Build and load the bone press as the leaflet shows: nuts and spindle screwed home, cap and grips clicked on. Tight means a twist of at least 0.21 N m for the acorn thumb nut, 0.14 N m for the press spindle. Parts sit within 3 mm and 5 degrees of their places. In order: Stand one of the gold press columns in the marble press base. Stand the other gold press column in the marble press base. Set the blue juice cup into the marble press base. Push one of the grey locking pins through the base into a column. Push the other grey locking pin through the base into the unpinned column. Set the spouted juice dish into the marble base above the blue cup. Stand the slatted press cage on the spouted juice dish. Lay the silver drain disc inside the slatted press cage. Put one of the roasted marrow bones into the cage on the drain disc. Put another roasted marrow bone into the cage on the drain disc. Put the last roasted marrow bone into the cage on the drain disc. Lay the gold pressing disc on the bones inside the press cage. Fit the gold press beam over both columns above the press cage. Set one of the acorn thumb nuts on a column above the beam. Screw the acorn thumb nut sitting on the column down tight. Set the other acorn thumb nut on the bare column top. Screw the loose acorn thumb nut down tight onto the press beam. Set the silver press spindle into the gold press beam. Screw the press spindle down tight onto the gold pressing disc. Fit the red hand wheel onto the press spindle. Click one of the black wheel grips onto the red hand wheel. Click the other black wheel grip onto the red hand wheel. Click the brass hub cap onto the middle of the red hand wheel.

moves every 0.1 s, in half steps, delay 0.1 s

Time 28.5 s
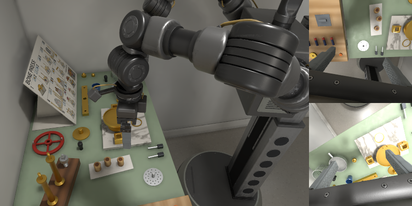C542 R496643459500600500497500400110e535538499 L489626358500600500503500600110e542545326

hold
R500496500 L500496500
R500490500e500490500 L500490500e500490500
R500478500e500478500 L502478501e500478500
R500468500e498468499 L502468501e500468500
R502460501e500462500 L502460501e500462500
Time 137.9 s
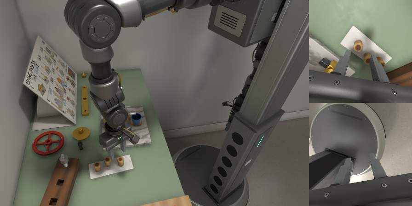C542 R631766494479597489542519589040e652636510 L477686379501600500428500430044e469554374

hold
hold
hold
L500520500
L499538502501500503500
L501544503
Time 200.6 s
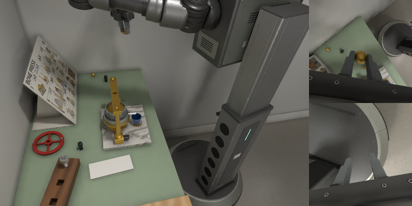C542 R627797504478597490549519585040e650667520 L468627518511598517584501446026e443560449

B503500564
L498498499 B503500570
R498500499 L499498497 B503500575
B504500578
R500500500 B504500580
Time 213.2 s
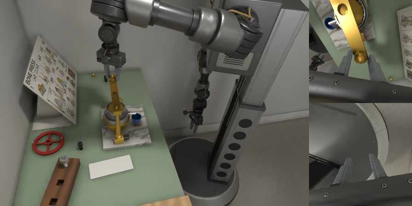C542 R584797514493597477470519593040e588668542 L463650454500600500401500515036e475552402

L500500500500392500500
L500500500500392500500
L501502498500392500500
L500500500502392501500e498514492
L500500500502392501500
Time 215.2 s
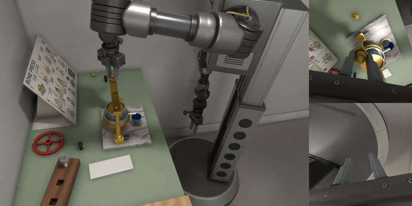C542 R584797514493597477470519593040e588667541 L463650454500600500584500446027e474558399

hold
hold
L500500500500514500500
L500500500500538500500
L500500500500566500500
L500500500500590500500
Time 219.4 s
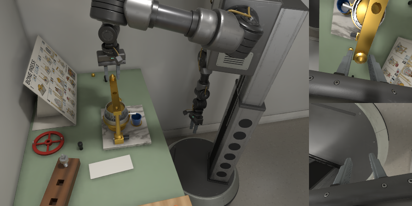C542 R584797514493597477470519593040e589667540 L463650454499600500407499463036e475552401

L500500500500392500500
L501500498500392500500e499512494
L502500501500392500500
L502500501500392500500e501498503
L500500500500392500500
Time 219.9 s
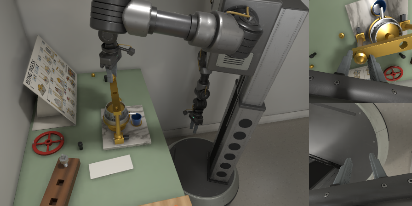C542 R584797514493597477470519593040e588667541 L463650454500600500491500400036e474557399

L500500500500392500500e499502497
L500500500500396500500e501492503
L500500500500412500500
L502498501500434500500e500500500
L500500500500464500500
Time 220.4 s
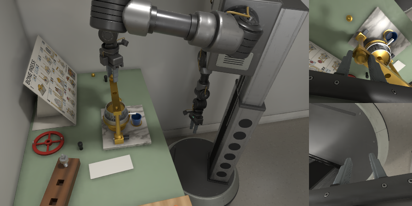C542 R584797514493597477470519593040e588667541 L463650454500600500573500431036e474557400

L500500500500488500500
hold
L500500500500500500464
hold
hold
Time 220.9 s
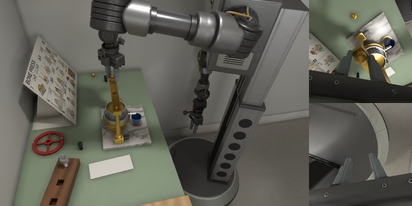C542 R584797514493597477470519593040e588667541 L463650454500600500580500440033e474557400

hold
L500500500500504500500
L500500500500526500500
L500500500500550500500
L500500500500578500500
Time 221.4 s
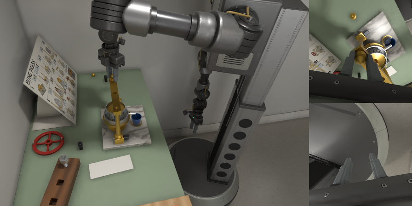C542 R584797514493597477470519593040e588667541 L463650454500600500571500430026e474556400

L500500500500598500500e503480507
L500500500500608500500
L500500500500608500500
L500500500500608500500
L500500500500608500500e506476513
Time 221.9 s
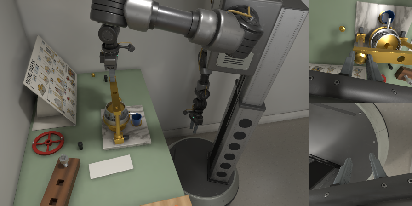C542 R584797514493597477470519593040e589667540 L463650454500600500488500401026e475552401

L500500500499610502500
L499500502499608502500
L499500502499608502500
L499500502499610502500
L500500500499608502500e501494506
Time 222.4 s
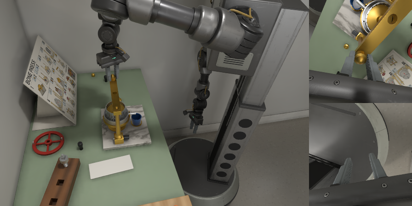C542 R584797514493597477469519593040e588668542 L463650454500600500409500458026e476547404

L499500502499608502500
L499500502500610500500e501494503
L499500502500610500500e498506499
L500500500501608503500
L500500500502604501500
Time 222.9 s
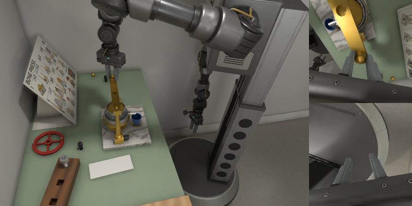C542 R584797514493597477470519593040e588667540 L463650454500600500411500546026e476546405

L499500502500590500500
L499500502500566500500
L500500500502536501500
hold
hold
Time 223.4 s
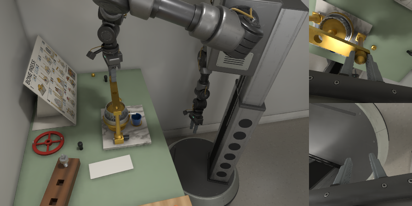C542 R584797514493597477470519593040e588667541 L463650454500600500462500593026e477544406

L502500501500500500510
hold
hold
hold
L498500499502496501500
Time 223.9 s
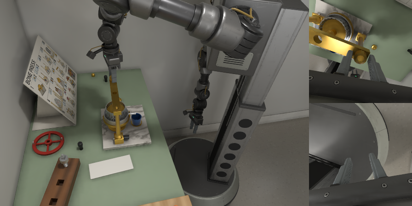C542 R584797514493597477470519593040e588667541 L463650454500600500463500593036e477544406

L500500500502476501500
L500500500500450500500
L500500500500422500500
L500500500500402500500e497512493
L500500500500394500500
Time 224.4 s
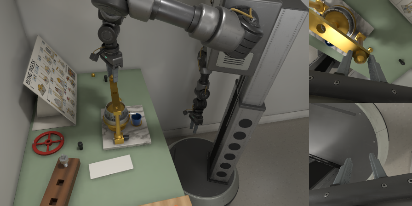C542 R584797514493597477470519593040e588667541 L463650454500600500426500568036e476547404

L500500500500392500500
L500500500500392500500
L500500500500392500500
L500500500500392500500
L500500500500392500500e497514493
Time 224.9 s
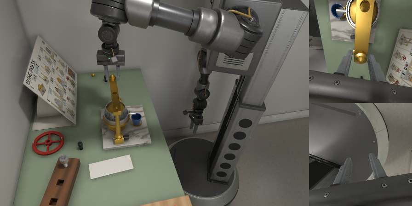C542 R584797514493597477470519593040e588668542 L463650454500600500403500474036e475552401

L500500500500390500500
L502500501500392500500
L501500498500392500500
L498500499500392500500
L500500500500392500500e498512496
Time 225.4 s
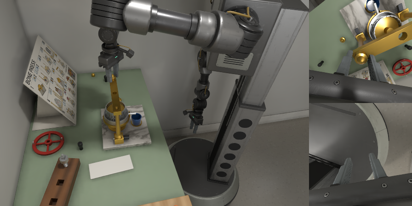C542 R584797514493597477470519593040e588668541 L463650454500600500470500405036e474557399

L502500501500392500500e501494503
L502500501500392500500
L502500501500396500500e499504497
L500500500500412500500e501494503
L498500499500434500500e502484504
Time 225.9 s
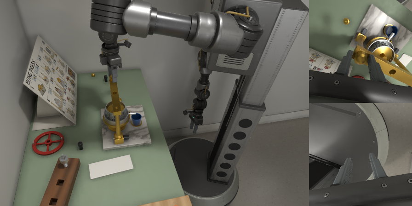C542 R584797514493597477469519593040e588667541 L463650454500600500563500422036e474557399

L500498500500462500500
hold
hold
L500500500500502500464
hold
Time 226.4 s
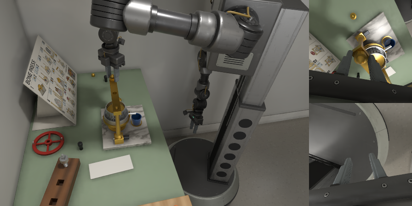C542 R584797514493597477470519593040e588667541 L463650454500600500579500439036e474556400

L500500500500500500500
hold
L500500500500504500500
L500500500500524500500
L500500500500550500500
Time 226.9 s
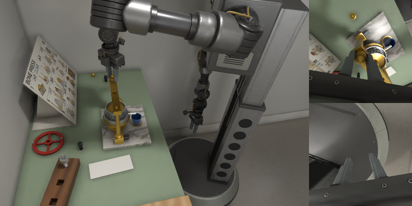C542 R584797514493597477470519593040e588667541 L463650454500600500578500438027e474556400

L500500500500578500500
L500500500500598500500
L500500500500606500500e504478509
L500500500500608500500
L500500500500608500500
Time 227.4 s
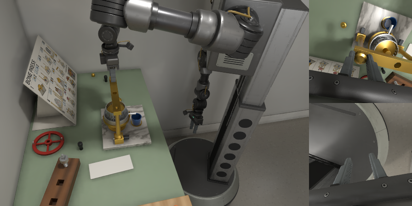C542 R584797514493597477469519593040e588667540 L463650454500600500517500401027e475553401

L499500502500610500500
L499500502500608500500e506478513
L499500502499608502500
L499500502499608502500
L499500502500608500500e501496503
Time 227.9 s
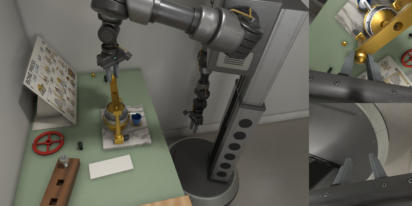C542 R584797514493597477469519593040e588668541 L463650454500600500419500441027e476546405

L500500500500608500500
L500500500500608500500e501496503
L500500500500608500500e499504497
L500500500499608502500
L500500500500608500500e499500497
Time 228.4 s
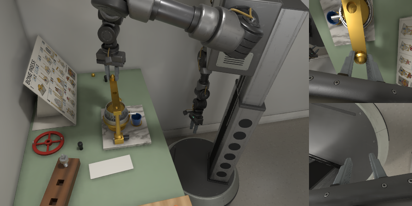C542 R584797514493597477470519593040e588668542 L463650454500600500407500537027e477546405

L500500500500606500500e498504496
L500500500502588501500
L500500500502566501500
L501500503500538500500
hold
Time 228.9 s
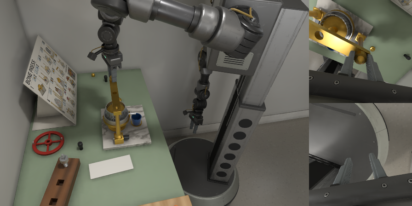C542 R584797514493597477470519593040e589667540 L463650454500600500460500592027e477546405

hold
hold
L500500500500500500510
L502500501500500500509
hold
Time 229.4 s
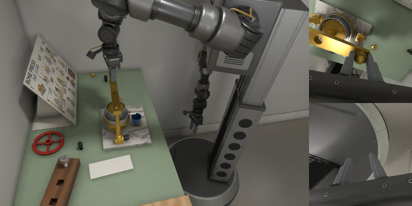C542 R584797514493597477470519593040e589667540 L463650454500600500463500593029e477545405

L500500500
L498500499500486500500
L498500499500462500500
L500500500500436500500
L500500500500410500500
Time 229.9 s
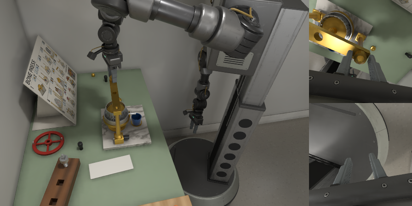C542 R584797514493597477470519593040e589667540 L463650454500600500446500584036e476547404

L500500500500396500500
L501500498500392500500e496516491
L501500498500392500500
L500500500502392501500
L500500500500392500500
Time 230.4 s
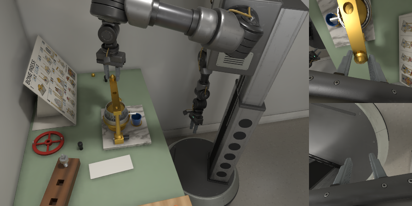C542 R584797514493597477470519593040e589667540 L463651454500600500400500504036e475552401

L500500500500392500500
L500500500500392500500e498514496
Re497502508 L500500500500392500500
L503500499500392500500
L502500501500392500500
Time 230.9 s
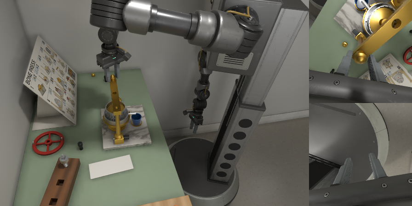C542 R584797514493597477469519593040e588667541 L463651454500600500443500418036e474557399

L500500500500392500500e501496503
L500502500500392500500
L500500500500392500500e500500500
L500500500500392500500e501494503
L500500500500404500500
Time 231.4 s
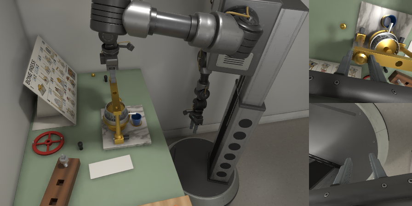C542 R584797514493597477469519593040e588667541 L463651454500600500540500408036e474557399

L500498500500422500500
L501500498500450500500e500502500
L501500498500478500500
hold
hold
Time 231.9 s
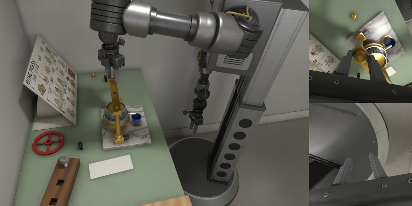C542 R584797514493597477470519593040e588667541 L463651454500600500579500439036e474557399

L500500500500500500464
hold
hold
hold
L502500501500514500500
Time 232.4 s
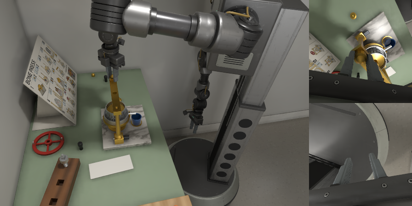C542 R584797514493597477470519593040e588667541 L463651454500600500579500439027e474557399

L502500501500538500500
L500500500500566500500
L500500500500592500500
L500500500500606500500
L502500501500610500500e504478509
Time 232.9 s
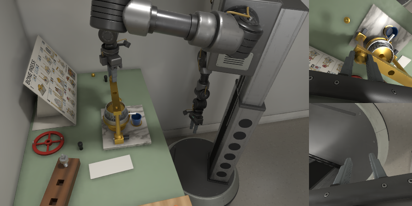C542 R584797514493597477470519593040e588667541 L463651454500600500535500406027e475555400

L502500501500612500500
L500500500500612500500
L500500500500610500500
L500500500500610500500e504480512
L500500500499612502500
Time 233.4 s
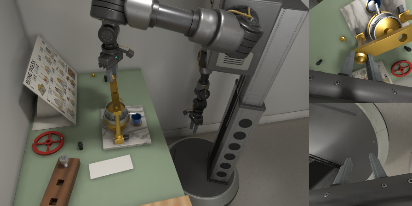C542 R584797514493597477470519593040e588667541 L463651454500600500438500421027e476550402

L500500500499612502500
L500500500499600502500
L500500500500582500500
L500500500499564502500e501500503
L500500500499558502500
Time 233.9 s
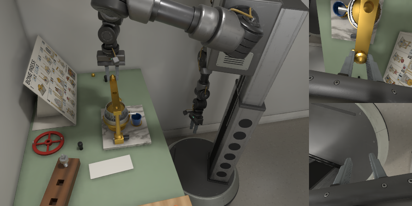C542 R584797514493597477470519593040e588667540 L463651454500600500400500493027e476547404

L498500499500556500500
L500500500500556500500
L500500500499556502500
L500500500499556502500e498504499
L500500500500556500500
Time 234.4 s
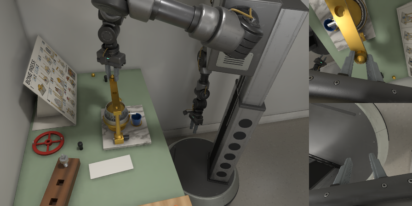C542 R584797514493597477469519593040e588667541 L463651454500600500413500549027e477546405

L500500500500558500500
L500500500500546500500
L500500500500522500500
hold
hold
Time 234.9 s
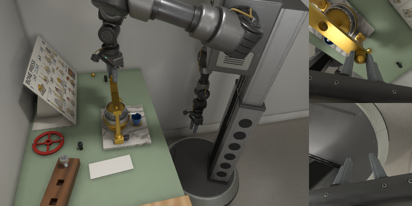C542 R584797514493597477470519593040e588667541 L463651454500600500435500576026e477546405

L500500500500502500510
hold
hold
L500500500500502500500
hold
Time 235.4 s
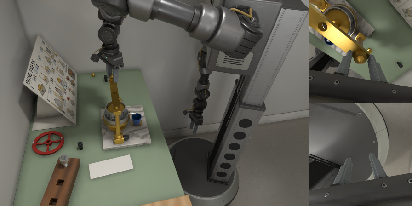C542 R584797514493597477470519593040e588667541 L463651454500600500435500576036e477546405

hold
L501478498
L502454501500496500500
L502440515500486500500
L504440535500474500510
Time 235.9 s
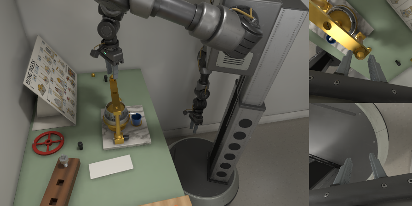C542 R584797514493597477470519593040e588667541 L463643455500600500432500574036e478540405

L506470565500456500500
L508510585500440500500
L506556580499432497500
L503584559501430498500
L503600537500430500500
